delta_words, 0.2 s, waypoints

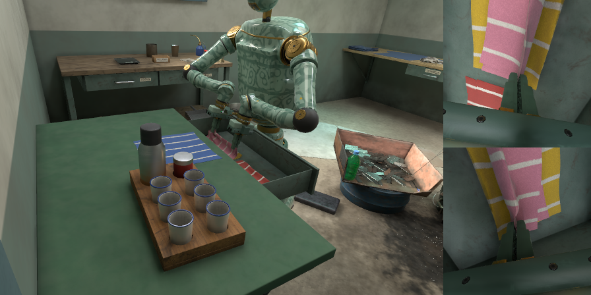R -4 582 1332, -24 96 -14, -84 -28 -47, 3. L 93 585 1165, -23 96 -13, 84 27 48, 2. Base. Camera 1297, 3 45 89, 100 -6 0

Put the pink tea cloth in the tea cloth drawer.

R right 8 down 6 away 5 tipaway 0 close 3 L right 8 down 6 away 5 tipaway 0 close 2 B500500500
